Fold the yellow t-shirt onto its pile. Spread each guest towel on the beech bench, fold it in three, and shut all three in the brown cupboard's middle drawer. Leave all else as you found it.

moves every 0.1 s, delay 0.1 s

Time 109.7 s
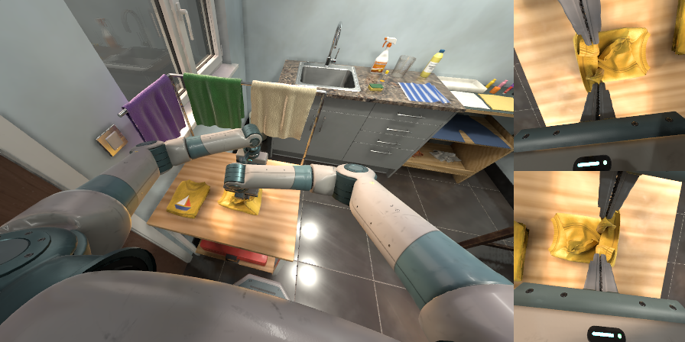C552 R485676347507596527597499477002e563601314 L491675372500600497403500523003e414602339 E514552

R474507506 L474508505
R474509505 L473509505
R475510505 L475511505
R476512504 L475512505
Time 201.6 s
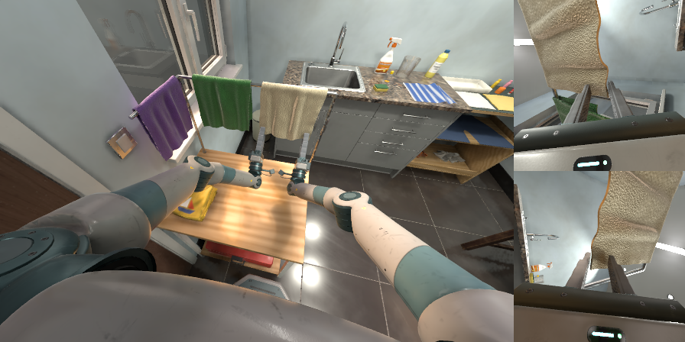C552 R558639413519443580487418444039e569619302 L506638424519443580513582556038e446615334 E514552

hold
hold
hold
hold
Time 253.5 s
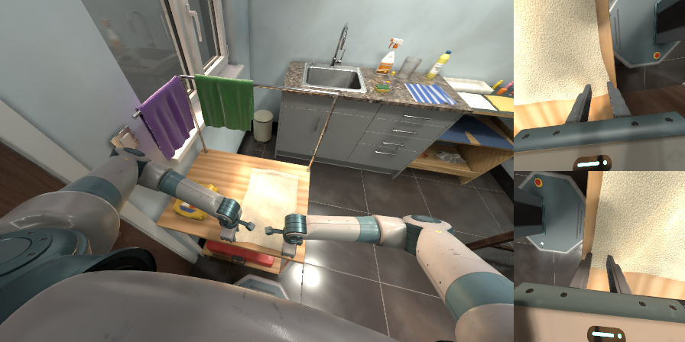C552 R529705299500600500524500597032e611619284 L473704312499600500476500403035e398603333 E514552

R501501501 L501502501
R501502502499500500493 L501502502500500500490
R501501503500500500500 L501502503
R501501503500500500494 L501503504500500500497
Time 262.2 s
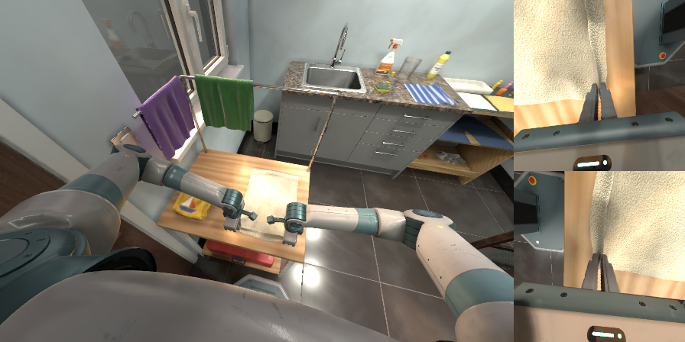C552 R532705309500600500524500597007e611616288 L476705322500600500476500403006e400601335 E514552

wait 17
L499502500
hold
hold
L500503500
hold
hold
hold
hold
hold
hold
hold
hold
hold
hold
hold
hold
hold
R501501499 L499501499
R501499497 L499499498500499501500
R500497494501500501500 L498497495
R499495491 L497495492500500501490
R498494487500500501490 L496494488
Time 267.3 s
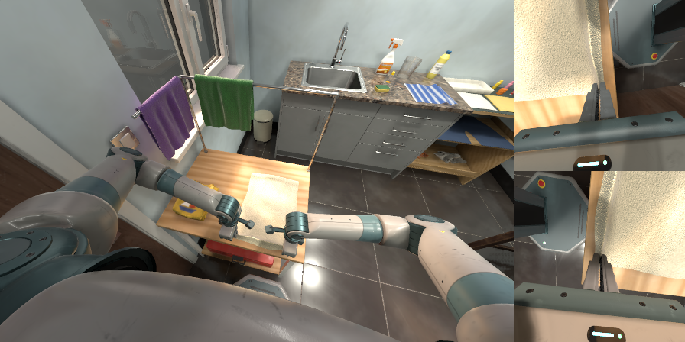C552 R530700299499600499524502597005e612617285 L473700312499600498477498403005e397601333 E514552

R504482511495500501500 L504481512495500501500
R504482514495500501500 L504482514495500502500
R505483516495500501500 L504484516495500502500
R505485517495500501500 L505485518495500502500
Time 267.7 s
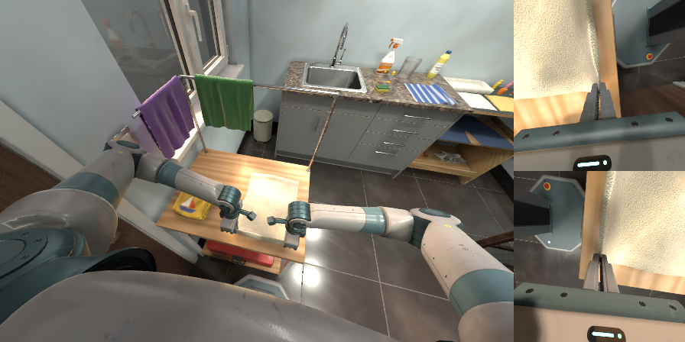C552 R531694303498600493524507597005e613612288 L474694316498600493477493403005e398596336 E514552

R505487519495500501500 L505487519495500501500
R505489520495500502500 L506489520495500501500
R505491521495500502500 L506491522495500501500e509486511
R506493523495500502500 L506493523495500501500
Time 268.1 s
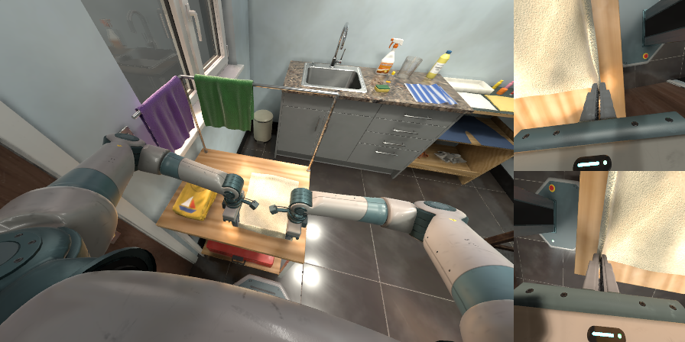C552 R532691309497599488523513596004e614608291 L475691323497599487477487404005e400592339 E514552

R506496523495500501500 L506495523495500501500
R506498523495500501500 L507497523495500501500
R506499524495500501500 L506500523495500501500
R506502523495500501500 L506502523495500501500
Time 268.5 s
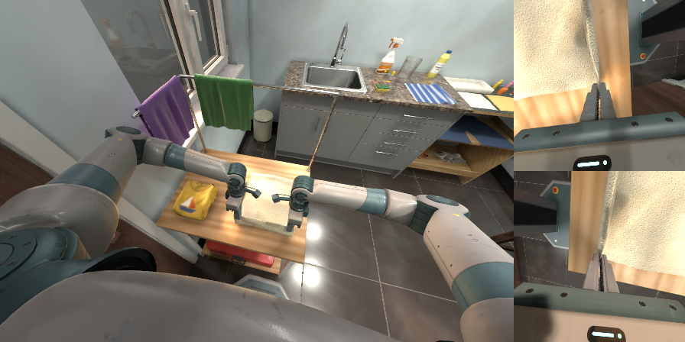C552 R534689315496598483523518596004e613606293 L477689329496598483477482404005e402589341 E514552

R506504523496500501500 L506504523495500501500
R506506522496500501500e491496509 L506506522495500501500
R506508521496501501500e490497509 L505508521496500502500
R506510520495501501500 L505511520496500502500
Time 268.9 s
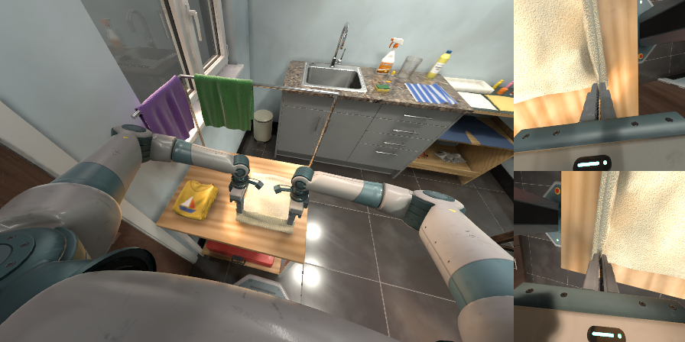C552 R536691324494597477523524594004e610605296 L479691338494597476477476406005e407589343 E514552

R505512518495500502500 L505513518496500502500
R504514517495500502500 L504514517495500501500
R504515515496500501500 L504515515495500501500
R504515512496500501500 L503514512496500501500
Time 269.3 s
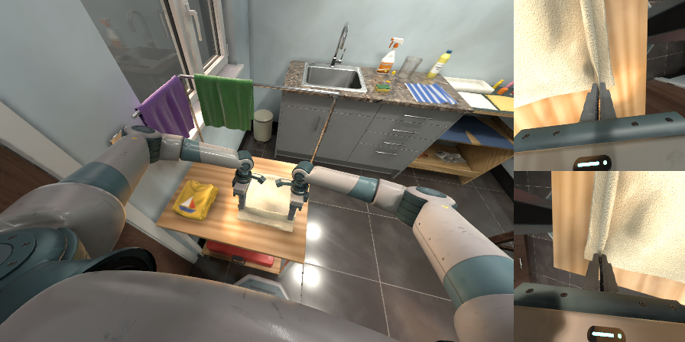C552 R537694329493596472523529593004e607605298 L480694343493596472478471407005e412591343 E514552

R503514509497500501500 L503513509497500501500
R503511506497500501500 L501511506497500501500
R501509503 L501509504
hold
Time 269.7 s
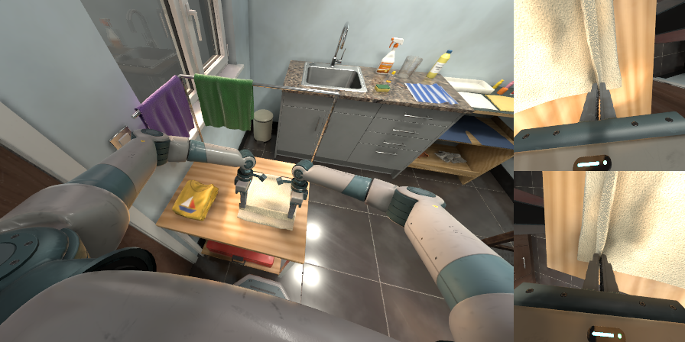C552 R538699333491594468522533592004e602607299 L481699347492594467478466409005e417595343 E514552

hold
hold
hold
R501499500501500499510 L501499499501500500510
R501498501502500499514 L501498501503500499514
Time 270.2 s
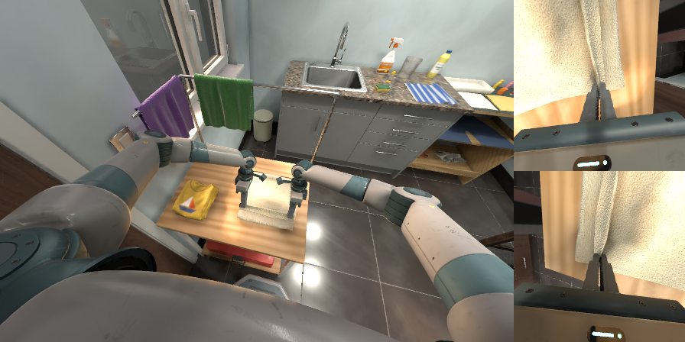C552 R538700333491594468522534592004e602608299 L481700347492594467478466409005e417595343 E514552

R501496503504500499500 L502496502505500499500
R501495505506500498515 L502495504507500498515
R502495506508500498500 L502495506508500498500
R502496507509500497510 L503495507509500497510
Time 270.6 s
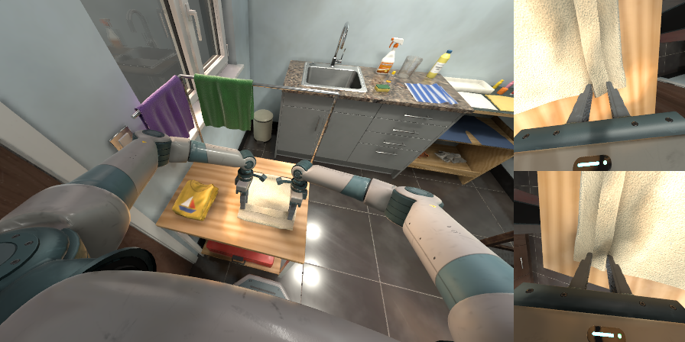C552 R538700334493595471523530593033e602607299 L482700348492595471478470407034e416594343 E514552

R502497508510500497500 L503496508510500497500e495492502
R502498508510500497506 L503498508510500497506e495494501
R502499508509500498500 L503499507509500498500
R502499507508500498503 L502499506508500498503
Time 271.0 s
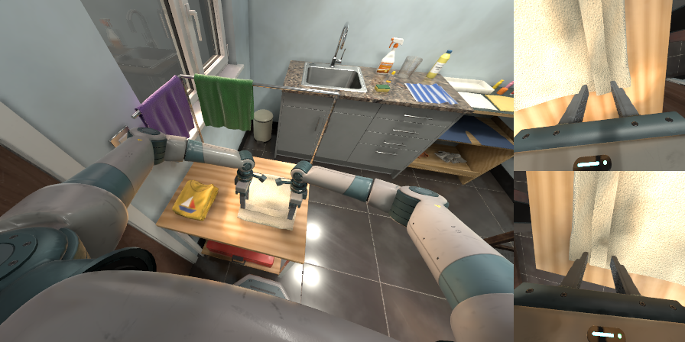C552 R539699337496598482523519595049e605606299 L483699351496598482477481405050e413592343 E514552

R502499506506500499500 L502499506507500498500
R502500504505500499500
R501500502 L501500502503500499500
hold
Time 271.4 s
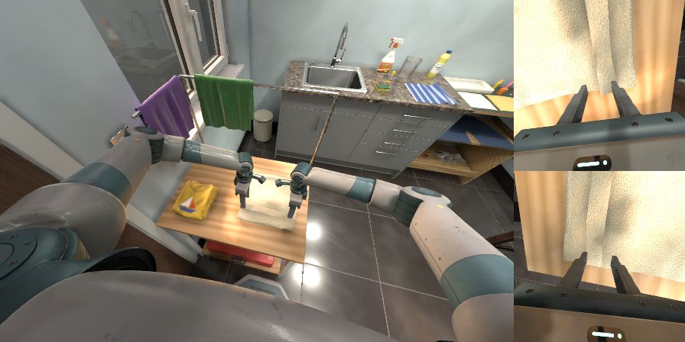C552 R540699340498599488524512596052e606606298 L483699353497599489477488404053e412592343 E514552

hold
hold
hold
R500498497501500500495 L500497497501500500495
R499497495503500499485 L499496495502500500485
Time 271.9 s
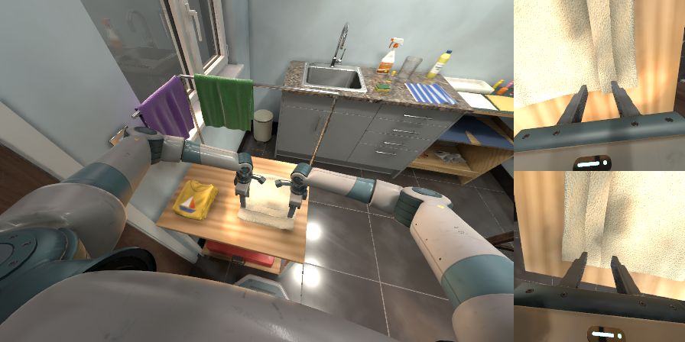C552 R540699340498599489524511597052e606606298 L483699353498599490477489403053e412592343 E514552

R498496491504500499500 L498495492504500499500
R498495489506500499487 L498495489505500499487
R497496486507500499500 L497496487507500499500
R497496485507500498491 L497497484507500499491
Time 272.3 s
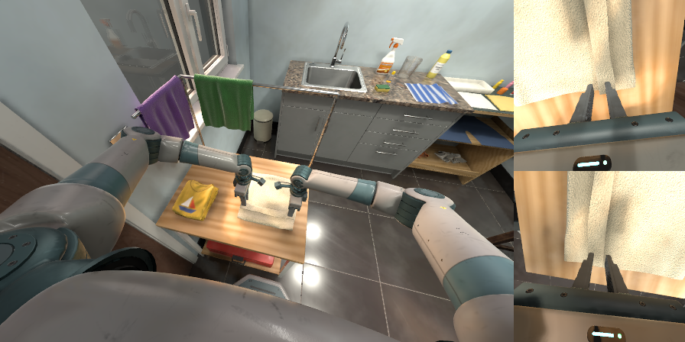C552 R539699338499600493524507597024e607606297 L483698352498600493476493403025e410591342 E514552

R496498482506500499500e506502495 L496499482506501499500
R495500481504500499494 L496500480504501499493
R495503481 L496503482
R496505484 L497505484
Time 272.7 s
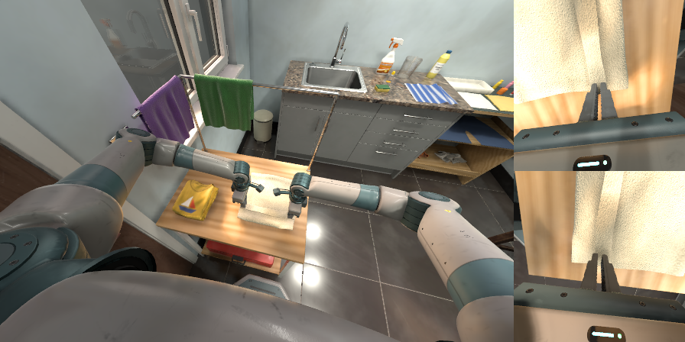C552 R538698333500600500524500597009e610606295 L482698347499600500476499403007e406592341 E514552

R498508489 L498507489
R499510493 L499509494
R500510497 L499509497
R500508499 L500508498
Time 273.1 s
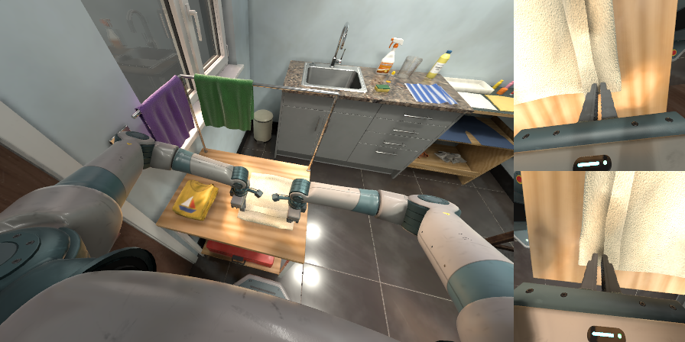C552 R537701329500600500524500597009e610609293 L481700343500600500476500403007e405595340 E514552

hold
R500502499
R500500499500500500497
L500500499
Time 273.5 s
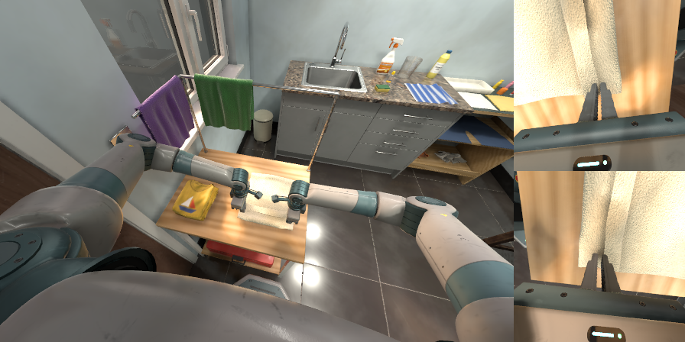C552 R537702329500600500524500597009e610609293 L481702343500600500476500403007e406595339 E514552

hold
R500500499500500500507
hold
hold
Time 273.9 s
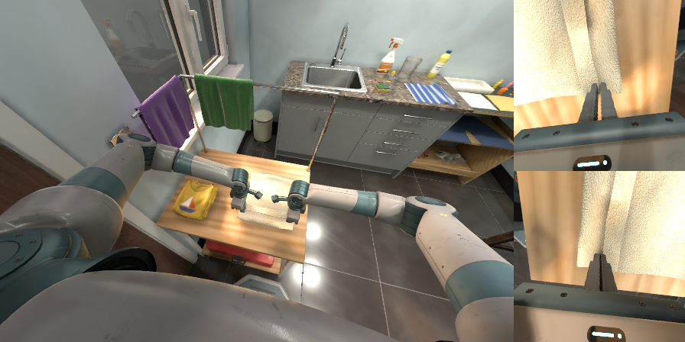C552 R537702329500600500524500597007e610609293 L481702343500600500476500403007e406595339 E514552

hold
R500500499 L500501499
R500502499 L500502499500499500500
R500502499500500501500 L500503499
L500501499
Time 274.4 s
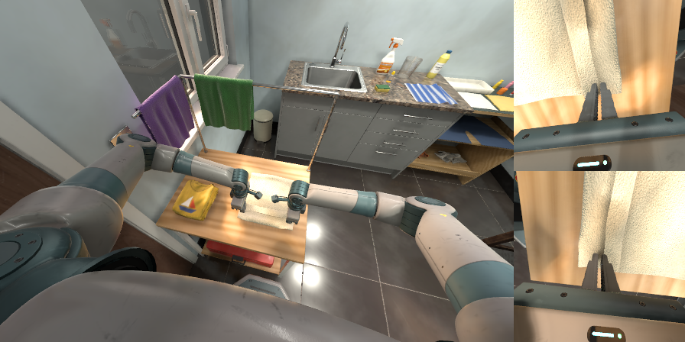C552 R537703329500600500524500597007e609610293 L481703343500600500476500403007e406596339 E514552

R501499499
L500499499
R501500497 L500500497
R500501493 L500500493
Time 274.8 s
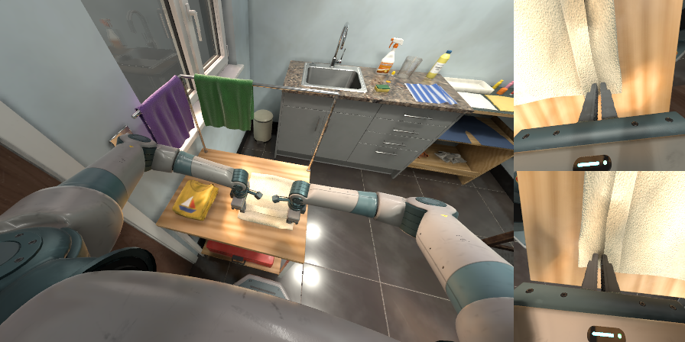C552 R537703329500600500524500597007e610610293 L481703343500600500476500403007e406596339 E514552

R500501488 L500500488
R500500482 L500500482
R500500476 L500500476
R500500472 L500500472
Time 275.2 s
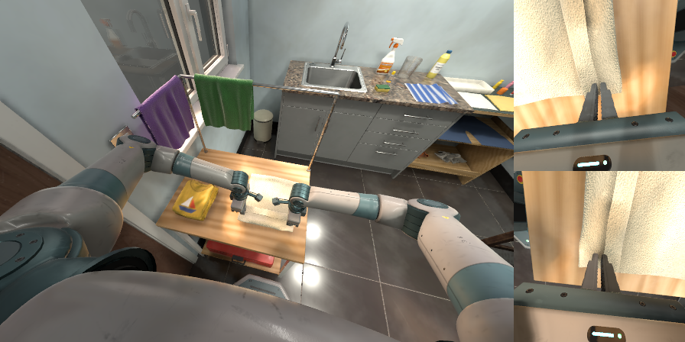C552 R537703325500600500524500597007e611611291 L481703339500600500476500403007e405597338 E514552

R500500470 L500501469
R500500469 L500501468
R501501468 L500501468
R500501468 L500500467
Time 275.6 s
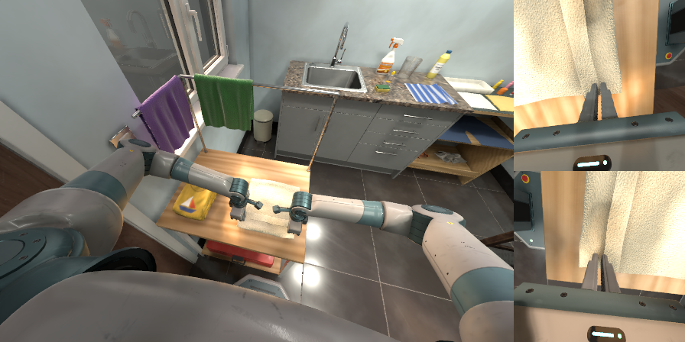C552 R537703317500600501524500597007e613612288 L481703331500600501477501403007e404599337 E514552

R500501468 L500501467499500500500
R500501468 L500501467
R501501467 L500501467
R500500467 L500501467
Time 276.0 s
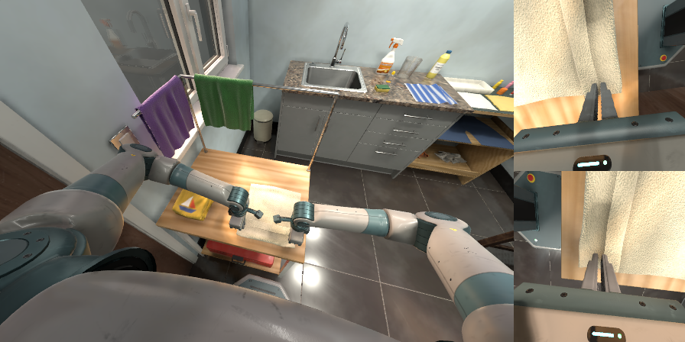C552 R537703307500600501524499597007e616615283 L481703321500600500477500403007e404603335 E514552

R500501468 L500500467
R500501468 L501500467
R501501469 L500501469
R500501471 L500501472
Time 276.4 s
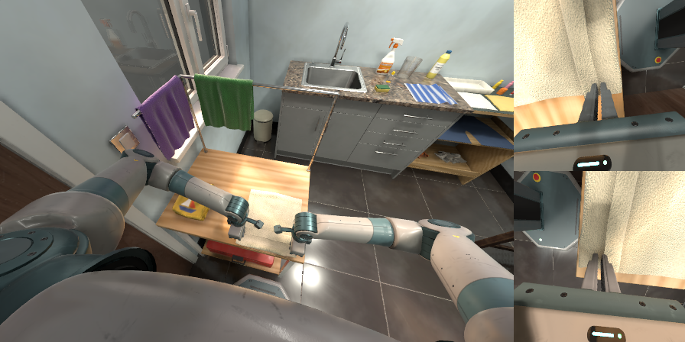C552 R537703297500600501524499597007e618617279 L481703311500600500476500403007e404607333 E514552

R500501476 L500501476
R500501482 L500500481
R500501487 L500500486
hold
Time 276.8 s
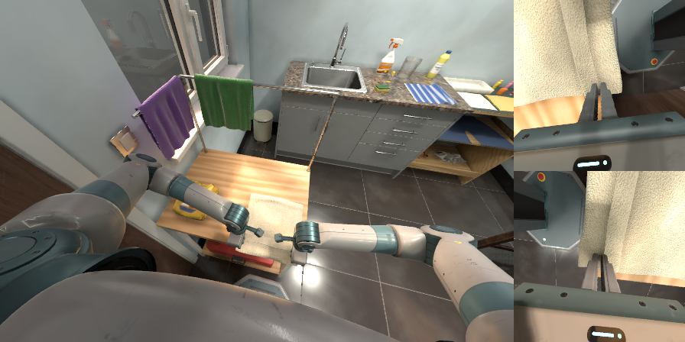C552 R537703292499600501524499597007e619618277 L481703306500600500477500403007e405609332 E514552

hold
L499501497
hold
hold
R500497498501500499506 L499497498501500500506
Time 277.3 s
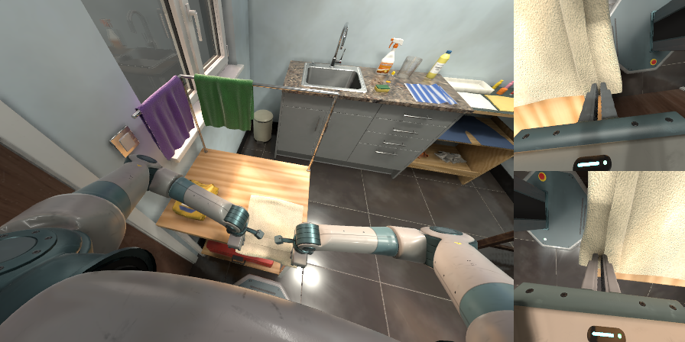C552 R537703291499600501524499597008e619619276 L481703305500600500476500403007e405610331 E514552

R500493498502500499512 L499493497502500499512
R500489498504500499500 L499490497504500499500
R500487499504500499505 L500488498504500499505
R501487499505500498500 L500487498505500499500
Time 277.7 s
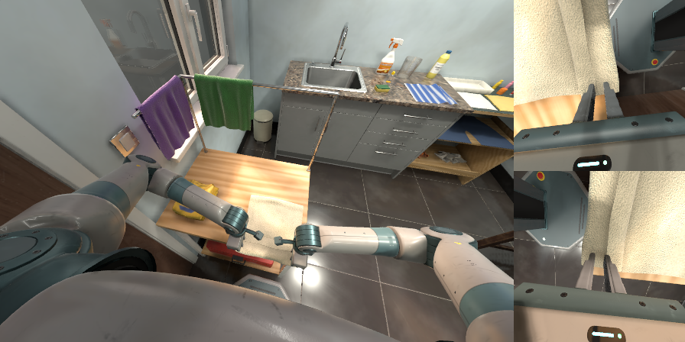C552 R537701290500600504524496597024e619619276 L481701304501600503476503403024e404610331 E514552

R500486498504500498506 L500487498505500499506
R500487498504500498500 L500487498505500499500
R500487498504500499500 L500488498504500499500
R500491499 L500491499503500499500
